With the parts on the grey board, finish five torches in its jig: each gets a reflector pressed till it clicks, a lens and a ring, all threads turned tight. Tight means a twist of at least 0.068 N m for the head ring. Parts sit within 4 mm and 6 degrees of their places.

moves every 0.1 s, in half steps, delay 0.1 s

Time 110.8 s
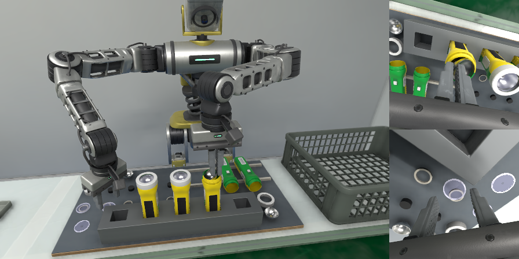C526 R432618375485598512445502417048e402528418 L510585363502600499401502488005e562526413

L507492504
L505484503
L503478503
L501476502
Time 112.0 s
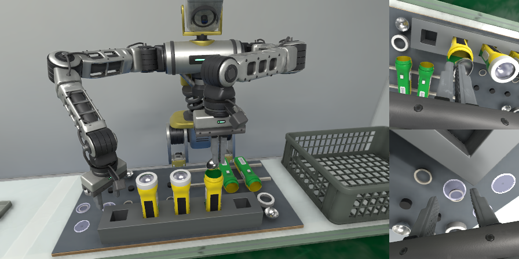C526 R432618375485598512445502417048e402528418 L511576365500600498401500488005e566522413

L467524560498500528500
L467562552497500532500
L467594537496500534500
L469612528497500532500
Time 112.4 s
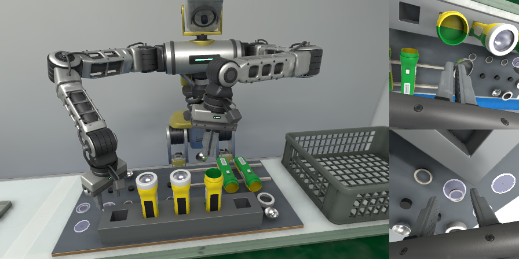C526 R432618375485598512445502417048e402528418 L505582377481598495403481489005e579527415

L471616526497500532500
L471614526495500532500
L474608525495500530500
L479588518496500524500
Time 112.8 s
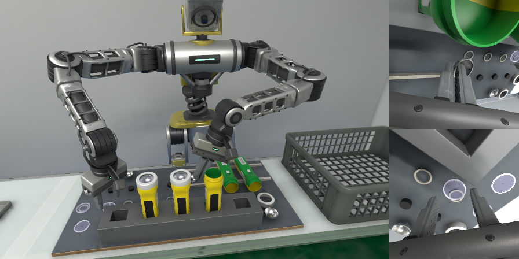C526 R432618375485598512445502417048e402528418 L498607383458590492410457489005e586546418

L485560511496500516500
L492530506498500508500
L498510501
hold
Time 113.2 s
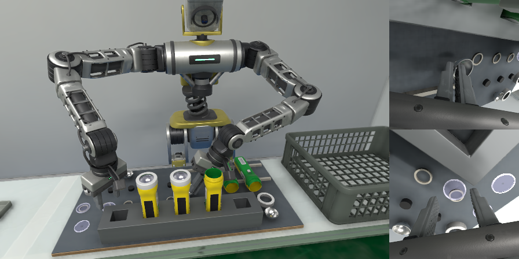C526 R432618375485598512445502417048e402528418 L495621386446584491417446491005e587557422

hold
L500510500
L500518502
L500514502
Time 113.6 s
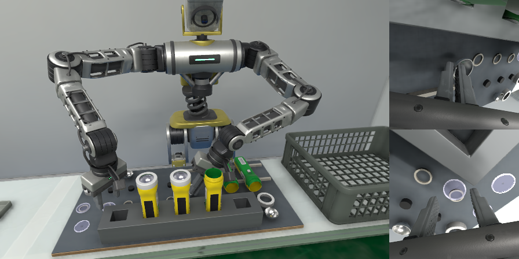C526 R432618375485598512445502417048e402528418 L495622386446584491417446490005e587558423

L502506500500500500510
L502502499500500500508
hold
hold
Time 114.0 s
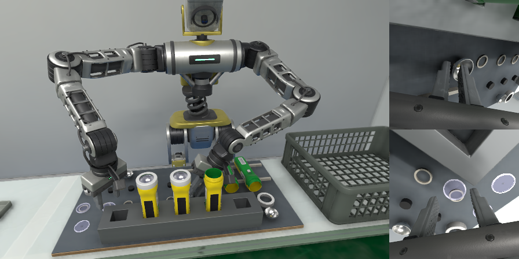C526 R432618375485598512445502417048e402528417 L495624386446584491417446490013e587559423

hold
hold
R490500500496518499500e485510513 L508486502
R477500501492538500500e474514523 L516472504500500498500
R465500502488556499500e466508531 L518468504501500488500
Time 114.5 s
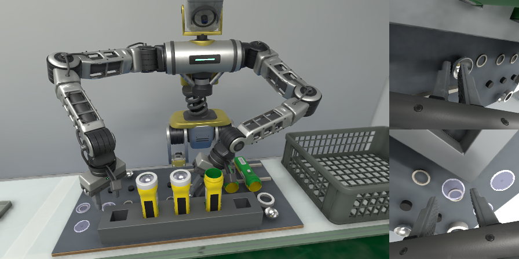C526 R431618375486598511437500422048e401529418 L496622386447584491417446490013e587558423

R457500500484570498500e463502536 L512470503504500476500
R451502501484580496500e462500540 L500476500506502464500
R452500501485582494500e466500539 L488482497509502455534
R452500501487580493500 L476492496509500451500
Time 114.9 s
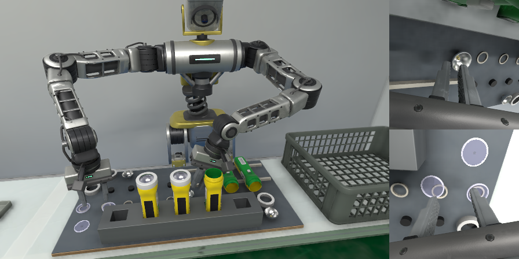C526 R421618375493600506406495466048e394530426 L498616387465593494407464490013e584550419

R454500502489576493500 L470500497509500453500
R463500502493562494500 L474502498507500463500
R475500500495544495500 L482498498504500472500
R487500501497522497500
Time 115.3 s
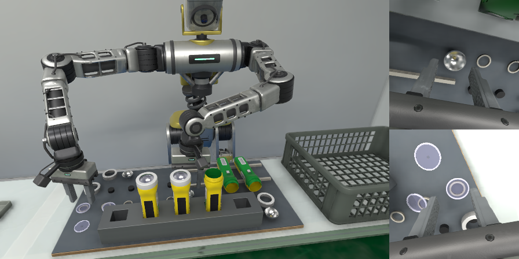C526 R412618376499600501401499517048e388531434 L492615386496600500401496488047e561544414

L498500500
R500500498500500500500 L500502500500500500500
R500500498
hold
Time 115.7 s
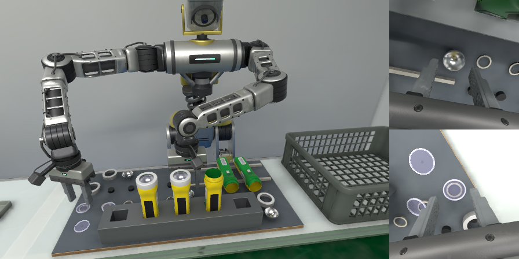C526 R411618375500600500403500523048e387531436 L491615386500600500401500488047e556543414

L500502500
L500514500
L500530500
L500536502
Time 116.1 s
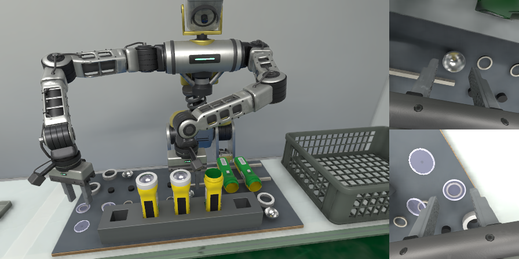C526 R411618376500600500403500523048e387531436 L491617386500600500401500488047e556544414

L500530500
L500518500
hold
hold
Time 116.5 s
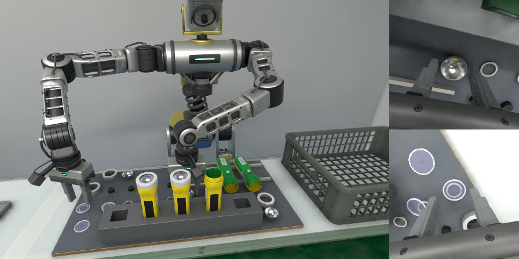C526 R411618375500600500403500523048e387531436 L491623386500600500401500488047e554547415

L500500500500500500489
hold
hold
L500500500500500500497
hold
L500500500500500500496
L500500500500500500509
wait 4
L502472499
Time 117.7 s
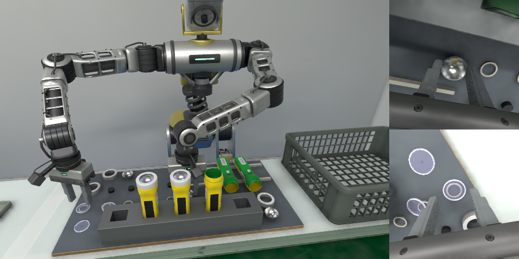C526 R411618375500600500403500523048e387531436 L491623386500600500401500488037e554547415

L508440494
L518408484
L528388478
L533378475
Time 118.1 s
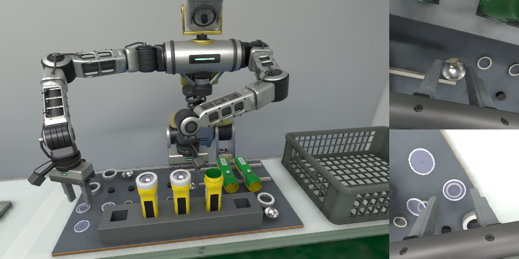C526 R411618375500600500403500523048e387531436 L493611385500600500401500488037e558541413

L533380473
L534386471
L535400465
L536438451
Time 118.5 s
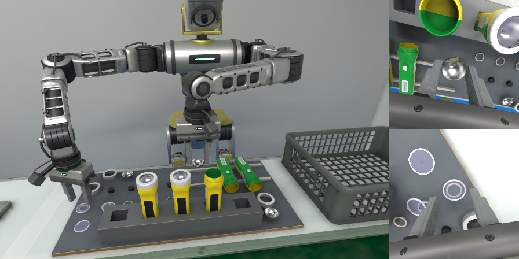C526 R411618375500600500403500523048e387531436 L500585379499600500401500488037e564527413

L536480441
L530512443
L521526456
L512518476
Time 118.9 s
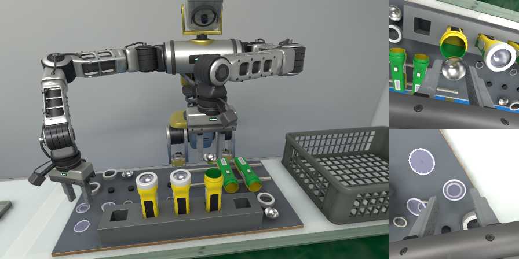C526 R411618375500600500403500523048e387531436 L508578367500600501401500488037e564524413

L504506493
L500502498
hold
hold
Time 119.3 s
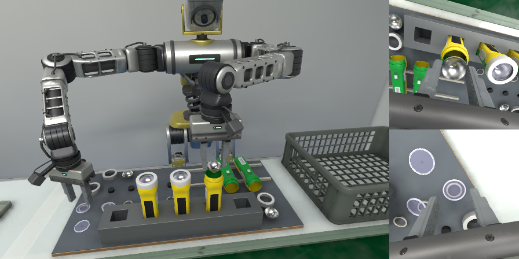C526 R411618376500600500403500523048e387531436 L509580364500600500401500488037e563526413

L500510500
L498520501
L498524500
L500522500
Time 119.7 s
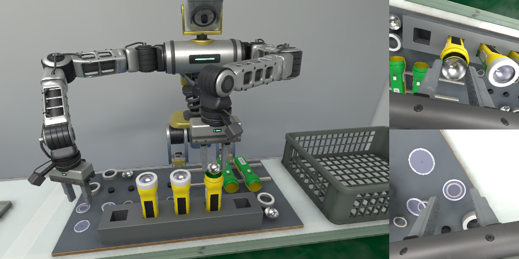C526 R411618376500600500403500523048e387531436 L509582364500600500401500488037e562527412

hold
L500504500500500500510
L500500500500500500505
hold
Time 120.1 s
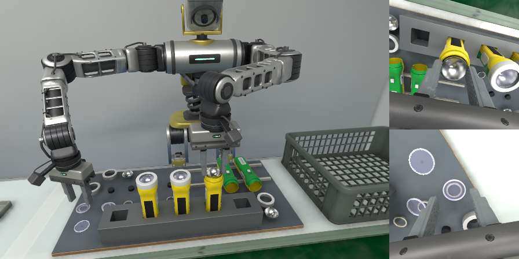C526 R411618376500600500403500523048e387531436 L509585364500600500401500488043e562528412

hold
hold
L500498500
L500494500
